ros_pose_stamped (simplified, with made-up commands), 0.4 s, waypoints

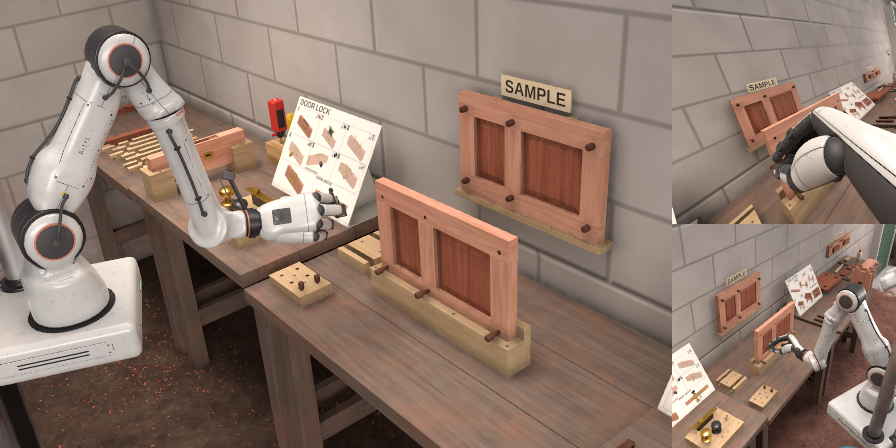R 637 179 266, 68 58 -45, 73 -60 33, 1, tips 22 56 176, 34 77 178, 8 80 178, -15 61 79, -31 60 72. Base. Camera 367 -1382 1044, 16 87 -46, 97 -23 -10
pose: {position: {x: 0.6369, y: 0.1793, z: 0.2662}, orientation: {x: -0.730, y: -0.438, z: -0.517, w: 0.088}}
gripper: {position: 0.0012}
thumb: {thumb_x: 0.0217, thumb_y: 0.0560, thumb_z: 0.1760}
index: {index_x: 0.0337, index_y: 0.0766, index_z: 0.1778}
middle: {middle_x: 0.0082, middle_y: 0.0804, middle_z: 0.1778}
ring: {ring_x: -0.0147, ring_y: 0.0606, ring_z: 0.0792}
little: {little_x: -0.0313, little_y: 0.0598, little_z: 0.0720}
base: {forward: 0.0000, left: 0.0000, turn_left: 0.000}

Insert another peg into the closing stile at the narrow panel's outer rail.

pose: {position: {x: 0.6588, y: 0.1533, z: 0.2768}, orientation: {x: -0.754, y: -0.243, z: -0.602, w: 0.105}}
gripper: {position: 0.0000}
thumb: {thumb_x: 0.0212, thumb_y: 0.0734, thumb_z: 0.1699}
index: {index_x: 0.0315, index_y: 0.0688, index_z: 0.1747}
middle: {middle_x: 0.0082, middle_y: 0.0699, middle_z: 0.1729}
ring: {ring_x: -0.0150, ring_y: 0.0611, ring_z: 0.0787}
little: {little_x: -0.0304, little_y: 0.0594, little_z: 0.0724}
